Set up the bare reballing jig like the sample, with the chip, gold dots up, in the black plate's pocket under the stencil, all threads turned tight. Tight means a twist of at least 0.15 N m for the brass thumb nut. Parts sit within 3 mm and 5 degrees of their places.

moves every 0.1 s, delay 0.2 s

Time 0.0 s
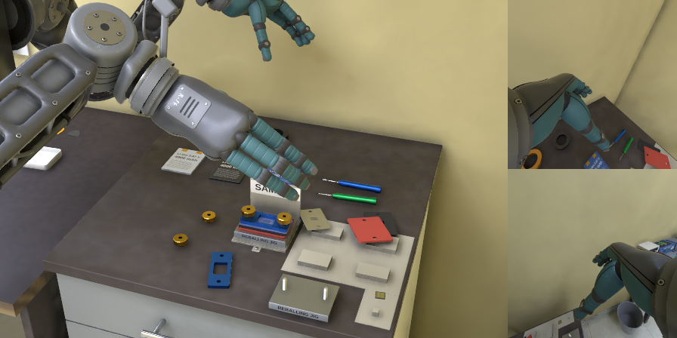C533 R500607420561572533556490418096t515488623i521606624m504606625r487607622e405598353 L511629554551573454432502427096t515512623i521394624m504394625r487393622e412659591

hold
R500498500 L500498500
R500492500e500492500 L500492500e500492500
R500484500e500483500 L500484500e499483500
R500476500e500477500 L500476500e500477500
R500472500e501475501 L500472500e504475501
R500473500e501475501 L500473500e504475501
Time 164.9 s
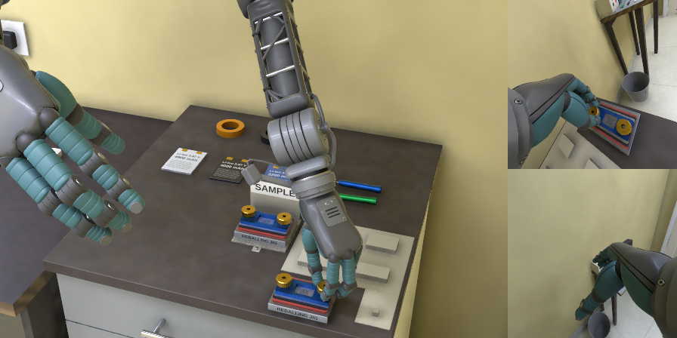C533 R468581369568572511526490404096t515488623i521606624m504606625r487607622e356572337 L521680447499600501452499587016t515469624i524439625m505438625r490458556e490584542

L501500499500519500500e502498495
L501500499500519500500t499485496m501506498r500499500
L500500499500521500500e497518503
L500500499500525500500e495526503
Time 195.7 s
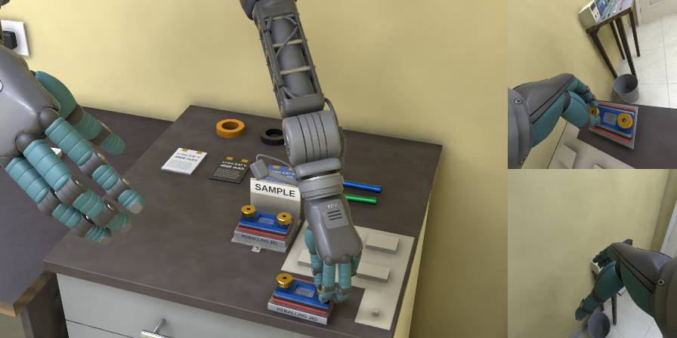C533 R468581369568572511526490404096t515488623i521606624m504606625r487607622e356572337 L521680446498600501468499595016t515469625i524439625m506438625r490457556e490584541

L501500499500521500500
L501500499500521500500e497518499
L501500499500522501500
L501500499500525501500
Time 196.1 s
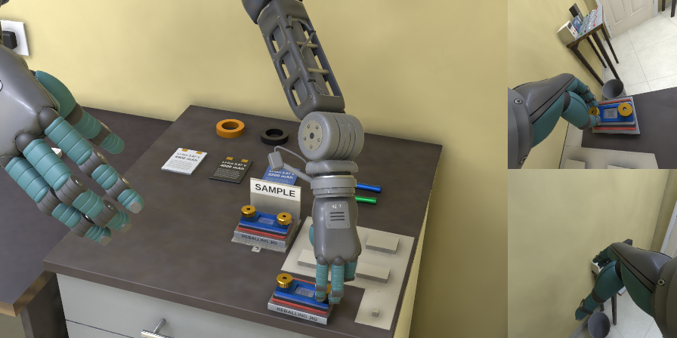C533 R468581369568572511526490404096t515488623i521606624m504606625r487607622e356572337 L521680446499600501496499600016t515469624i524439625m506438625r490457556e490586540

L501500498500524501500
L500500498499515500500
hold
L500500499
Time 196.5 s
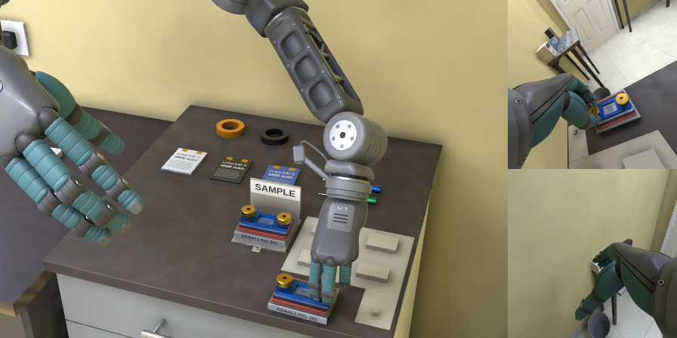C533 R468581369568572511526490404096t515488623i521606624m504606625r487607622e356572337 L521680446499600501525499597016t515469624i524438625m506438625r490457556e490592537

Lt498485496
Lt498490497i499504499m500504498
Lt500498500i500501500m500501500
L500500500501496501500t500502500i500498500m500498500
L500500500501486501500t500503500i500496500m500496500
L500500500501477500500t500503500i500496500m500496500
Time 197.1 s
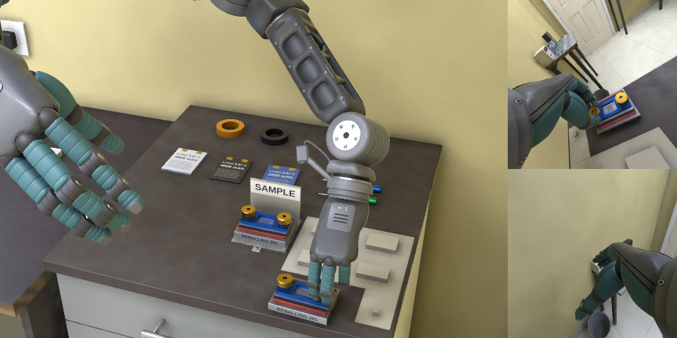C533 R468581369568572511526490404096t515488623i521606624m504606625r487607622e356572337 L521680446499600500529500596018t516470625i524438625m506437625r490457556e490592536

L500499500500475500500
L500498500500476500500t500502500i500499500r500501503e500486508
L500498500500477500500r500502506
L499497500500477500500i500499500r500503507
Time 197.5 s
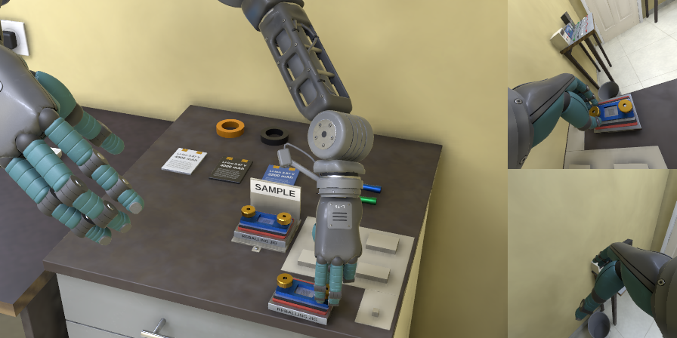C533 R468581369568572511526490404096t515488623i521606624m504606625r487607622e356572337 L521680446499600501500499600025t516473625i524434625m506433625r490457556e490590540

L498498500500476500500m501499500r500501506e498497506
L498498499500476500500r500500504e496506507
L500498499500475500500r500500503e494512509
L501498500500474500500e493516508
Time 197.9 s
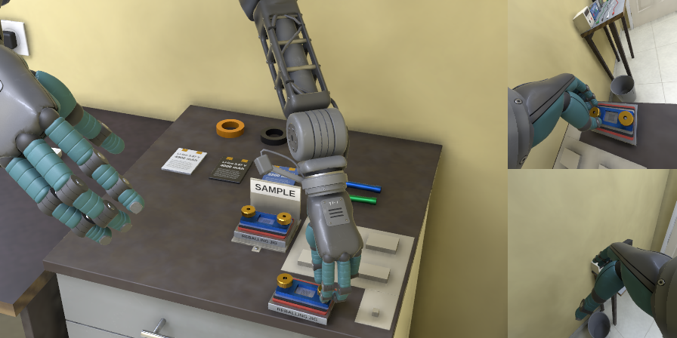C533 R468581369568572511526490404096t515488623i521606624m504606625r487607622e356572337 L521679446499600501467499595026t516474625i524433625m506433625r490460564e490585542

L501497500500473500500e493519506
L501497500500465500500
L501496500500456499500
L501496499500449499500
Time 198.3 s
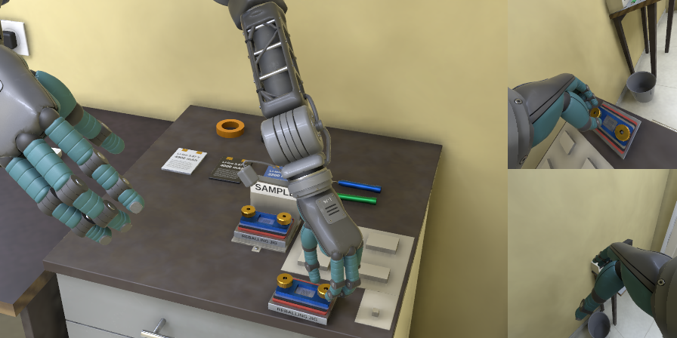C533 R468581369568572511526490404096t515488623i521606624m504606625r487607622e356572337 L521678446498600501435498576026t516474625i524433625m507432625r490460566e487591545

L500497498500445499500
L500499498500443499500
L500500499501444499500
L500501500501451500500e502518460
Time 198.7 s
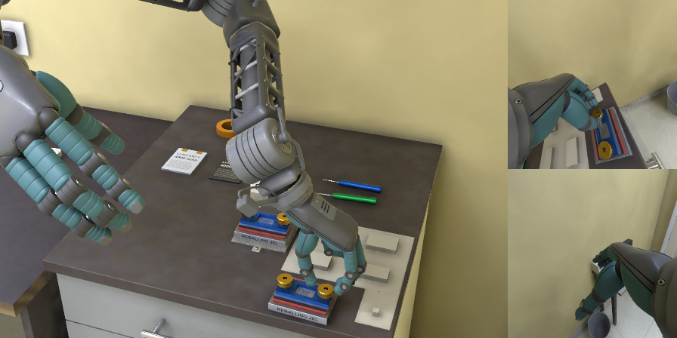C533 R468581369568572511526490404096t515488623i521606624m504606625r487607622e356572337 L521677446499600499401499514026t516474625i524433625m507432625r490460566e487599539

L499500500501462500500
L500500500501477500500
hold
hold
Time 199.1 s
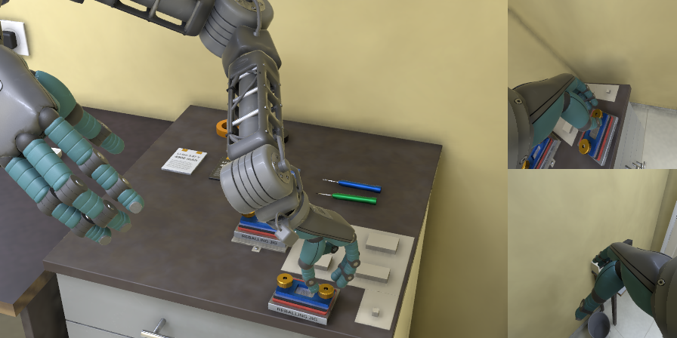C533 R468581369568572511526490404096t515488623i521606624m504606625r487607622e356572337 L521677446500600499412500453026t516474625i524433625m507432625r490460566e488607524

L500500500500500500500
hold
hold
hold
L500500499t499494500i500507501m500505500
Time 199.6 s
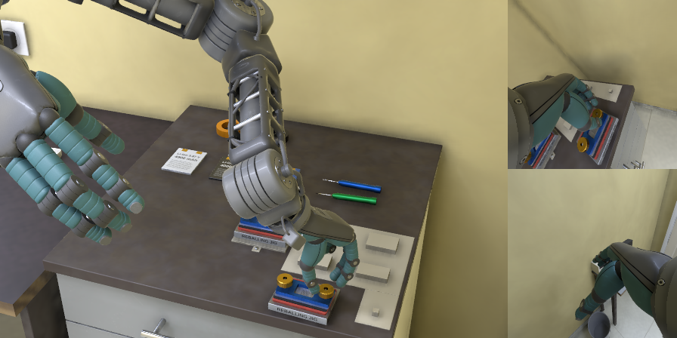C533 R468581369568572511526490404096t515488623i521606624m504606625r487607622e356572337 L521677446500600500414500450026t516474625i524433625m507432625r490460566e488608521

L499500498i500510501
Lt500494500i500505500m500506500
Lt500494500i500505499m500506500
L500502500500501500500t500498499m500501499
L500505500t501491497i499506498m499504498r500500499
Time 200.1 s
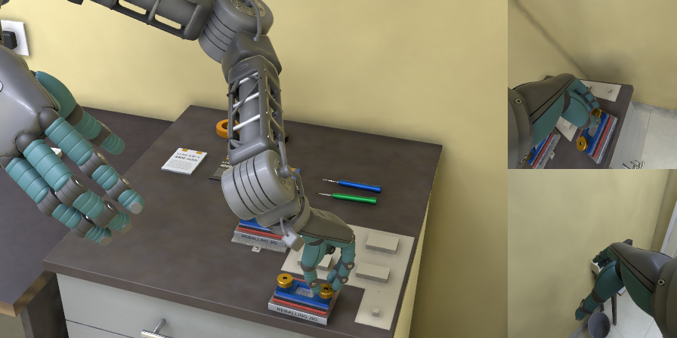C533 R468581369568572511526490404096t515488623i521606624m504606625r487607622e356572337 L521677445500600500413500450015t515469625i524441626m507437625r490460566e488608521

L500506501500502500500t500499500i499500500m500501500r500500501
L500506501500504500500t501491498i499503499m500505500r500500499
L498506500500513501500t502482493i499508497m500508497r500500497
L497507500500524501500t503473488i498512495m499511495r500500497
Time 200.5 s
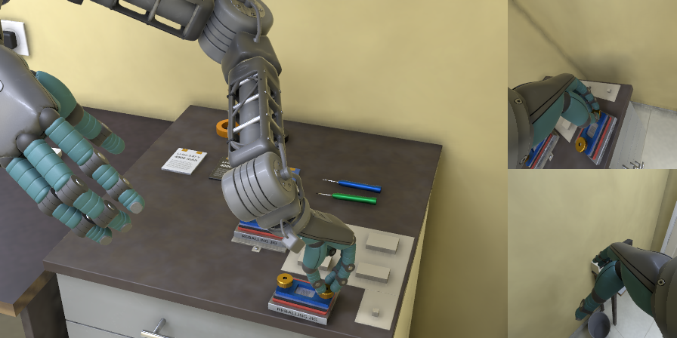C533 R468581369568572511526490404096t515488623i521606624m504606625r487607622e356572337 L521678445500600500413500451005t516463623i523444625m506442624r490460565e488609521

L498507502500537501500t502479491i498509496m499507497r500500497e501485530
L499506504500546500500t503485494i498507497m500502500r500500497
L502505505501550500500t504490496i499504498m500498501
L502506505501551500500t503494498i500502500m501497502r500500497
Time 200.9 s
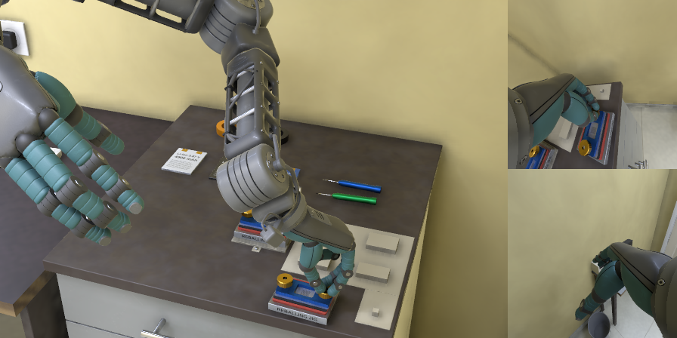C533 R468581369568572511526490404096t515488623i521606624m504606625r487607622e356572337 L520678444499600499402499480000t513459622i523445624m505450621r490460563e488605528

L503506505500552500500t503496499i500501500m500496502r500499497
L503507505500551499500t502497499i500499500m500496502e497481522
L503508504500543499500t502498500i500498500m500495502r500499498e501481511
L503508503500535500500t501498500r500499499
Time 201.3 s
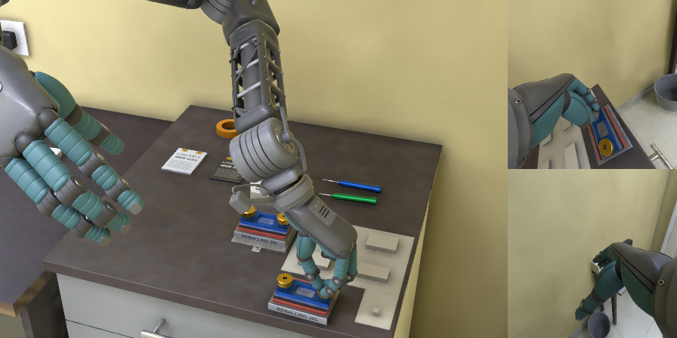C533 R468581369568572511526490404096t515488623i521606624m504606625r487607622e356572337 L520678445498600500413498549000t514461623i523447624m506448622r490460559e487598542

L502509503500530500500t501495499i499500500m500497501
L501509502500529500500t501490497i499503499m500500501r500499500
L501509503500527500500t501488496i499504499m500501500r500499499
L501509502500526500500t501488496m500502500
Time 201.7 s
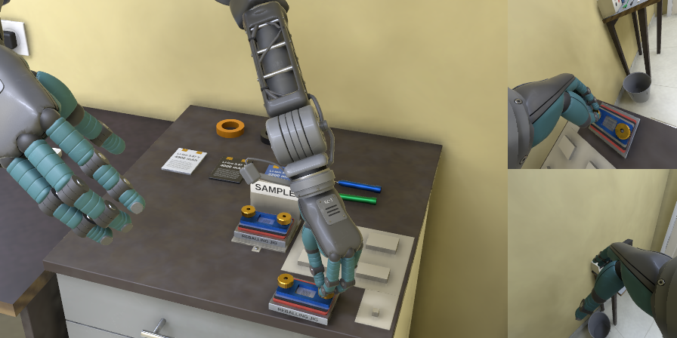C533 R468581369568572511526490404096t515488623i521606624m504606625r487607622e356572337 L521678446499600500450499587002t516463623i523445624m506446623r490458557e487591545

L501510502500526500500
L501510502500528500500t500489496e500516491
L501510501500532500500t500490497i499504499m500499500e498526489
L500510501500536500500t500492497i499503499e499527483
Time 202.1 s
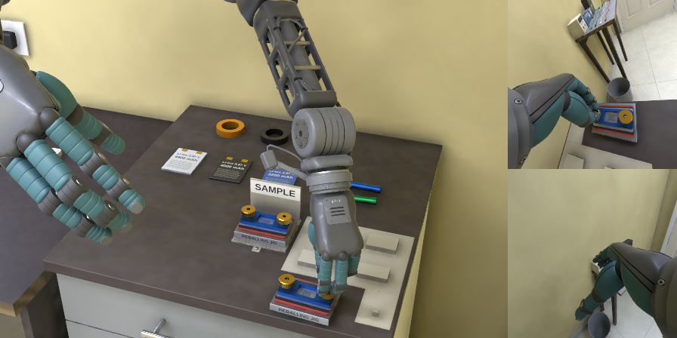C533 R468581369568572511526490404096t515488623i521606624m504606625r487607622e356572337 L521678446499600500485499599001t516462623i523444624m506447623r490457556e488589543

L500510501500541500500t499493498m500498501
L500510500500547500500
L500510500500551500500t499492498
L500510499500552500500t499492497i499504499
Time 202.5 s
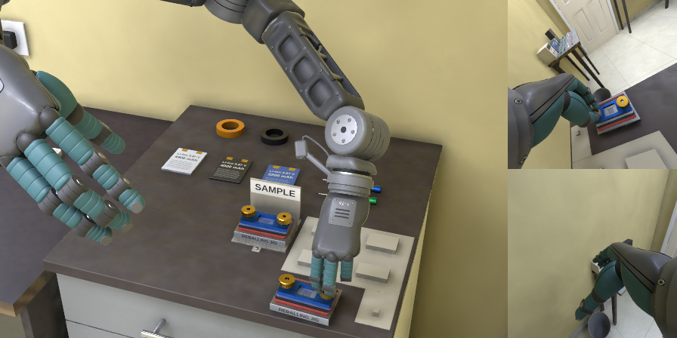C533 R468581369568572511526490404096t515488623i521606624m504606625r487607622e356572337 L521678446499600501533500594002t517462623i523444625m506447622r490457556e489597537

L499510499500552500500
L498510499500552500500e503504440
L498509499501545500500e500500448
L497509498501535500500t497491497i499506498m500499500e497500460
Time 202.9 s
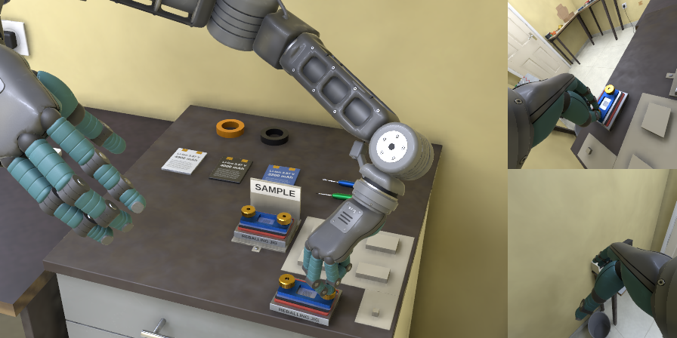C533 R468581369568572511526490404096t515488623i521606624m504606625r487607622e356572337 L522678446499600501587500550002t519461623i524442625m506447623r490457556e491602518

L497509498500522500500t496490497i499507498m500499500
Lt495489496m501500500
L496508498500503500500t495489496i499507498m500501500
hold
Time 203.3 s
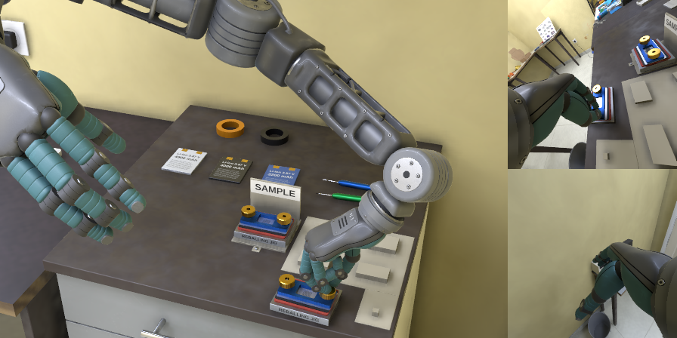C533 R468581369568572511526490404096t515488623i521606624m504606625r487607622e356572337 L523678446500600501600500503000t522460623i523442625m506448622r490457556e491601502

L496508498t495492497i499506498m500499501
L496508498500508500500t495493498i499505498m500498501
L496508498499518500500t495494498
L496508498499526501500t495495499i499504499m500497502
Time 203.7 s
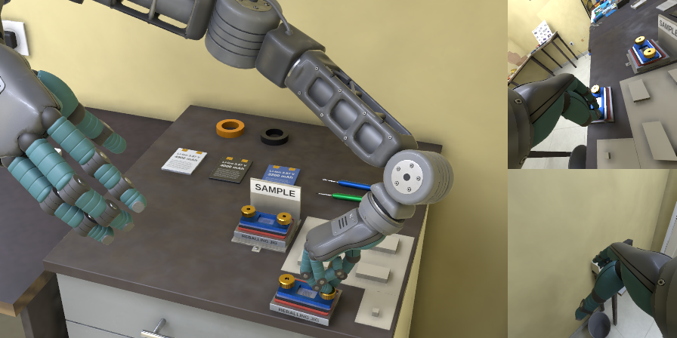C533 R468581369568572511526490404096t515488623i521606624m504606625r487607622e356572337 L523678446500600502600500500000t522459623i524443625m506448622r490457556e491601502

L495508497500528501500t494496499
L495507497500521501500
Lt494498499i499502499
Lt494500500m501494503
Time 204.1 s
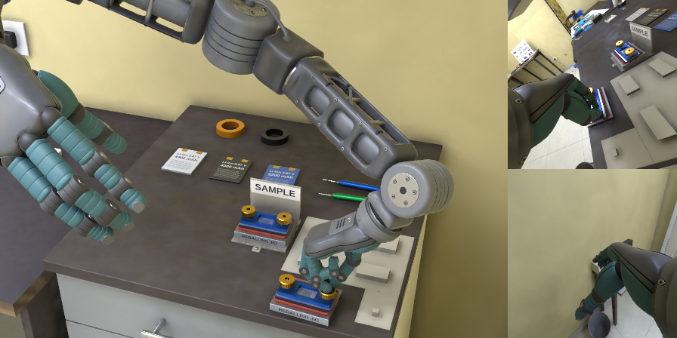C533 R468581369568572511526490404096t515488623i521606624m504606625r487607622e356572337 L523678447500600501597500475000t522458622i524444625m505449621r490457556e490601495

Lt493502501i500501500m501493504
L494507497500501500500t494501500r500500501
L495507497500507500500t494500500m500494504
L495507497500515501500t494501500m500493504
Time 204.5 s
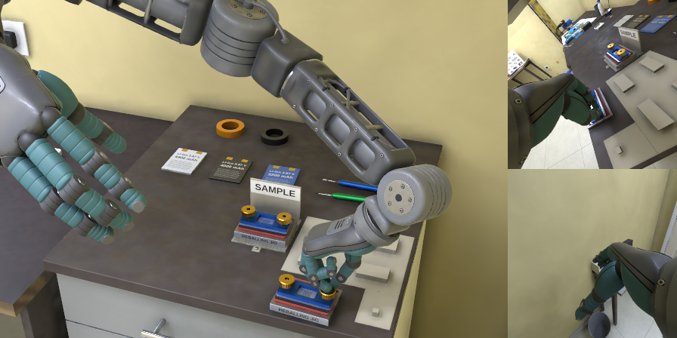C533 R468581369568572511526490404096t515488623i521606624m504606625r487607622e356572337 L523679447500600501593500463000t522458623i523444625m506450620r490457556e489601494

L495507497500521501500
L494506496499523501500
L494506496499517501500t493502501m501493505r500501501e499497494
Lt493502501
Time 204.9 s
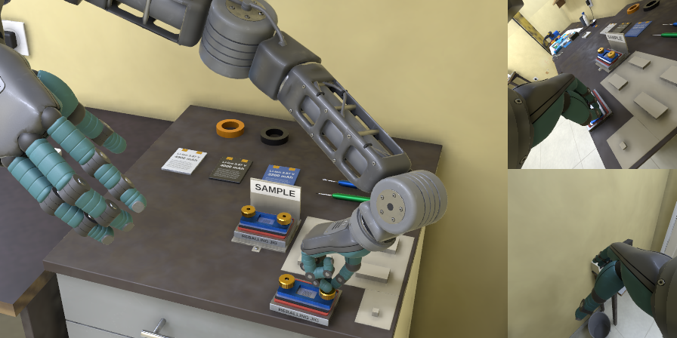C533 R468581369568572511526490404096t515488623i521606624m504606625r487607622e356572337 L523679447501600501583500445000t522457622i524443625m505451620r490457557e489600492

hold
L494506497500501501500
Lr500500501
L493503497t492505502i500500499m501491505r500500502
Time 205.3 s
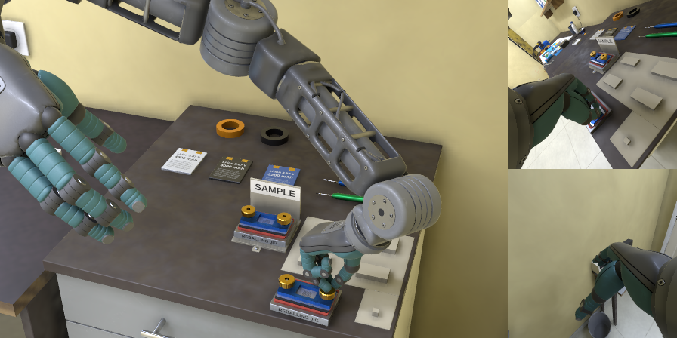C533 R468581369568572511526490404096t515488623i521606624m504606625r487607622e356572337 L523679446501600501577500436000t523457622i524443625m506452620r490458558e489599491

L493499498500499501500t492511502i500495500m501486505r500501504
L494498498500490500500t492515502i500491500m501482505r500501506
L496500498500479500500t492514501i500490501m500484504r500501505
L498501499500463500500t495511500m500488502r500501504
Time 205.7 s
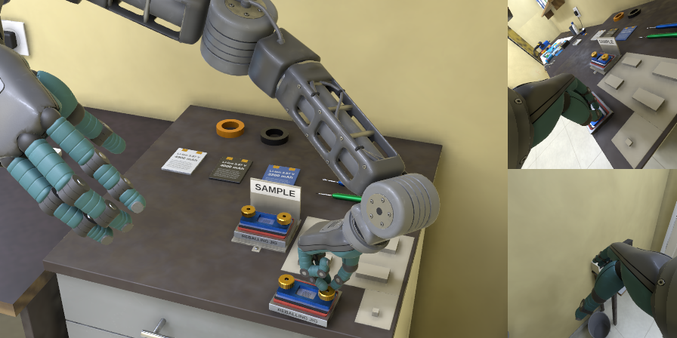C533 R468581369568572511526490404096t515488623i521606624m504606625r487607622e356572337 L522678446500600501578500438004t521462624i524441625m506445622r490459561e489599491

L499500500499449500500t498505500m500494501
L500498501500440500500m500499500r500500501e506503546
L500498501500438500500t501499500
L500497501500438500500m500502500
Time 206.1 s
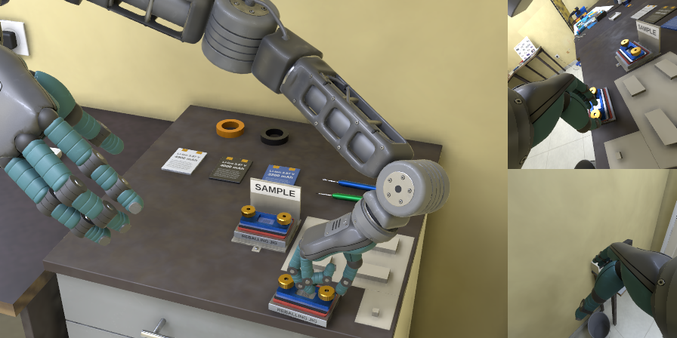C533 R468581369568572511526490404096t515488623i521606624m504606625r487607622e356572337 L521678445501600501599500489028t514475624i524433626m506431625r490460566e490601498

L500497501499438500500e497495567
L500498500499439500500
L500499500499440500500
L499499499499447500500e492484544
